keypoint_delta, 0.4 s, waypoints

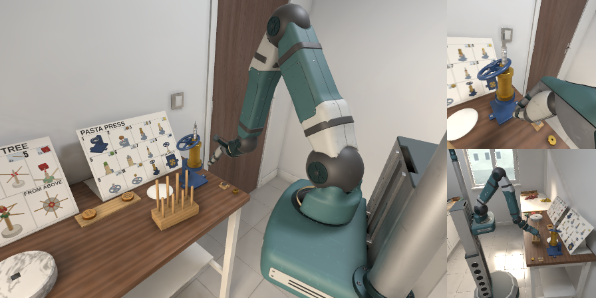R -14 494 847, -57 82 7, 11 0 99, 0, tips 15 41 125, 17 53 126, 7 44 75. Base. Camera 1528, 4 45 89, 100 -8 0

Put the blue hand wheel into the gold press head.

R475458503517512472513510509t500480499i499520499m500500499 B500500500
